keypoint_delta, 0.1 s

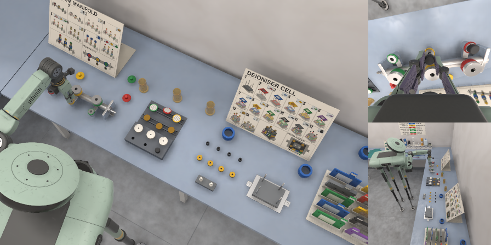R -568 1663 857, 0 100 0, -79 0 62, 21. Base. Camera 1771, -2 92 40, 100 2 0

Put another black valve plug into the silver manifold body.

R500502501494500504507500494 B500500500
